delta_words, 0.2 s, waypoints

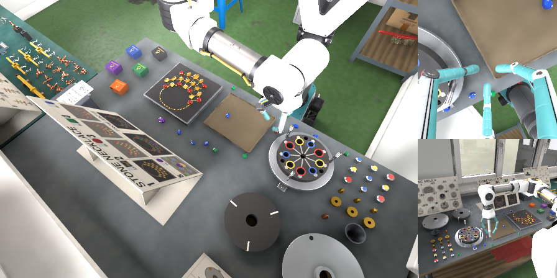R 179 627 387, 2 99 14, 10 -14 99, 36, tips 0 -24 200, 21 12 200, -21 12 200. Base. Camera 668, -6 88 46, 100 7 0

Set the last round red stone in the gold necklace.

R right 2 near 2 tipnear 1 cw 3 tipleft 1 close 10t500506500i495497500m505497500 B500500500
